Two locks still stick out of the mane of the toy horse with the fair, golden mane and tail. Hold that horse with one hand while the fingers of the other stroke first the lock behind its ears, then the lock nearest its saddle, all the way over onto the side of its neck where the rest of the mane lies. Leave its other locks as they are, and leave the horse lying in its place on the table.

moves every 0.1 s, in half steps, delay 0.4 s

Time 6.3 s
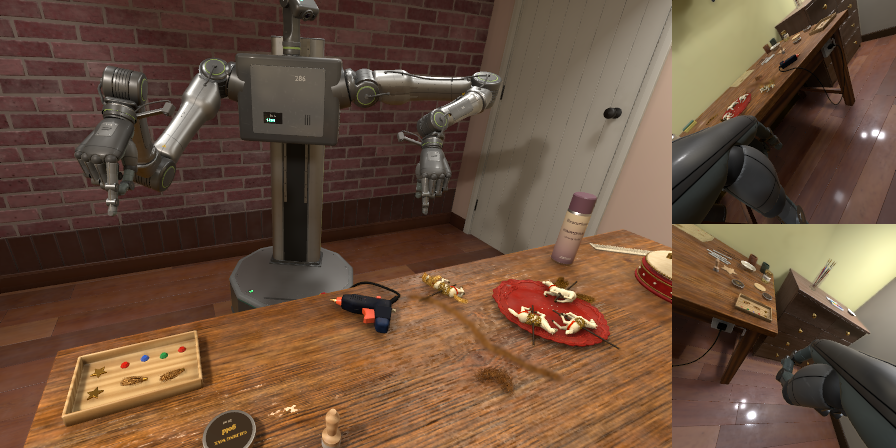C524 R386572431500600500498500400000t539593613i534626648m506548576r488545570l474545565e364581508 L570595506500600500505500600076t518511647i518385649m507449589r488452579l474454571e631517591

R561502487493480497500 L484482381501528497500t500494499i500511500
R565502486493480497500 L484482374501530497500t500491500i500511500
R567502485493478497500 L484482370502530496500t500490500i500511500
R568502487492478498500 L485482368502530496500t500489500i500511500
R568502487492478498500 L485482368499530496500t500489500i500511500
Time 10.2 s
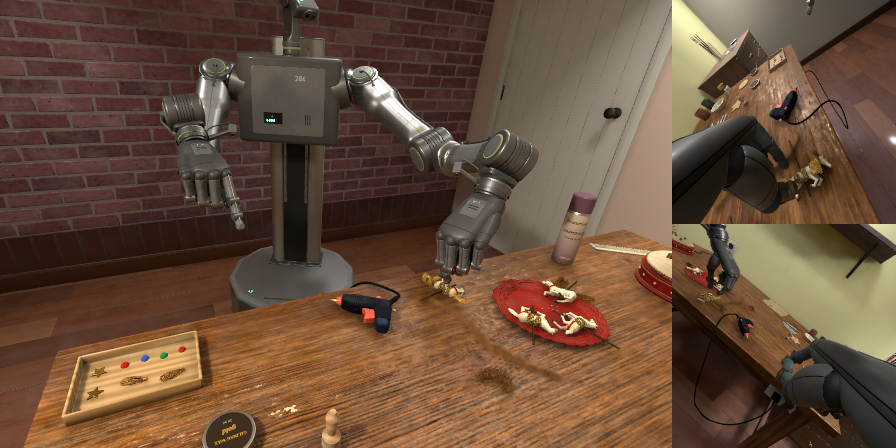C524 R443576416511598482554479418000t539593613i534626648m506548576r488545570l474545565e400583506 L561593400510599501577491563009t518463648i518426649m507448589r488452579l475454571e567552494

hold
hold
hold
hold
Lt500496500i500502500
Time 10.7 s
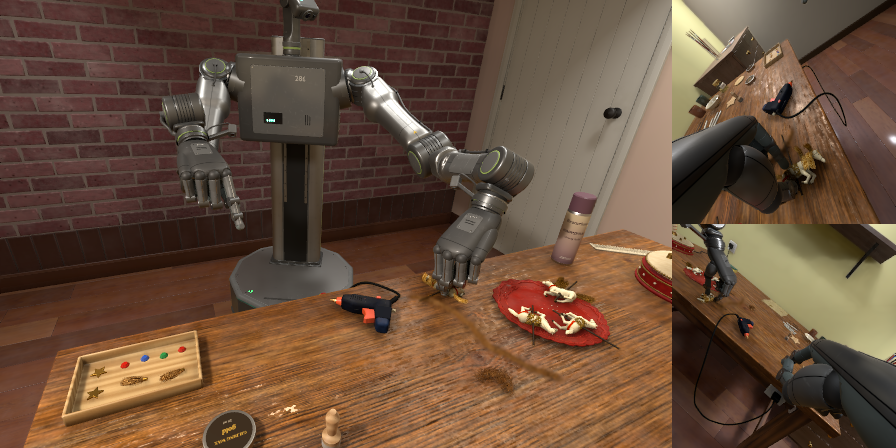C524 R443576416511598482554479418000t539593613i534626648m506548576r488545570l474545565e400583506 L561600400510599502577491563009t518463648i518426649m507448589r488452579l475454571e566555495

L498496504500502500500t500494500i500503500
Li500504500
Lt500499500i500499500
Lt501494498i501505498m500500499r500500499l500500499
L499498503t501488496i502511496m500500496r500500496l500500497
Lt502484495i503515495l501500497
Li502514495m500500496r500500496l501499497
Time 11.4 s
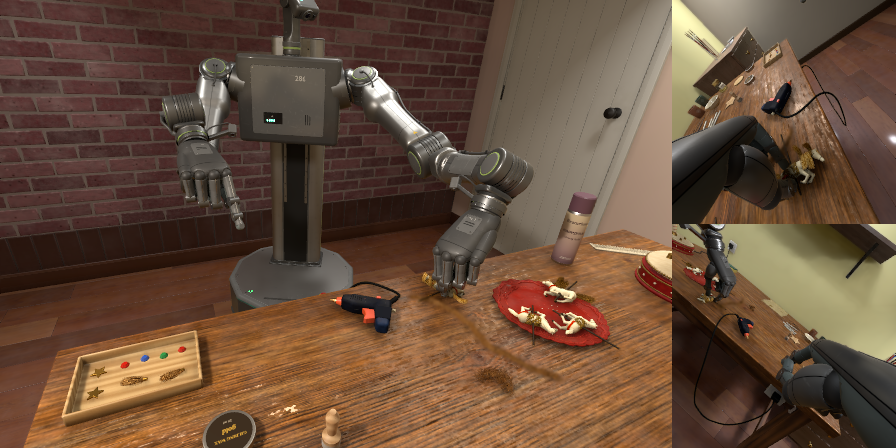C524 R443576416511598482554479418000t539593613i534626648m506548576r488545570l474545565e400583506 L561600400510599501578491562005t518460648i518427649m507448589r488452579l475454571e566554494

R506498501499498498500 L498492504500498500500m500500496r500500497l501499497
R518502498497494499500 L496482505m500500496r500500497l501499497
R546508489494484499500 L492466505500496500500m500500496r500499497l500500497
R582514479492474498500 L482444502499492498500m500500496r500499497l500500497
R610518471488466496500 L457430497501488497500
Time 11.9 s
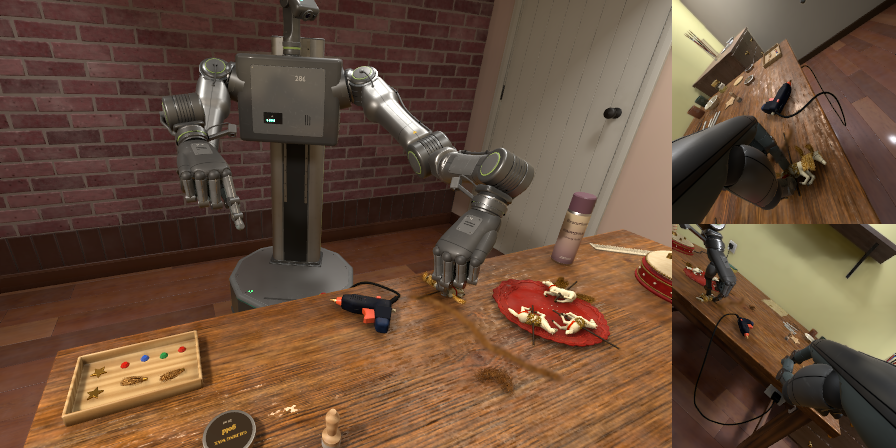C524 R443576416511598482554479418000t539593613i534626648m506548576r488545570l474545565e400583506 L561600400510599501578491562002t518458648i519429648m507448584r488452574l475453567e566554494

R627522467485460495500 L425422492501486497500i502513496m500500497r500499497l500499498
R630526465485458495500 L393428487501484497500t502485495m500500497l500499498
R633526465485458495500 L372442484501482497500
R628526469485460495500 L368460484502482499500m500499498r499499498l500499499
R618524472485464495500 L373474485502484499500
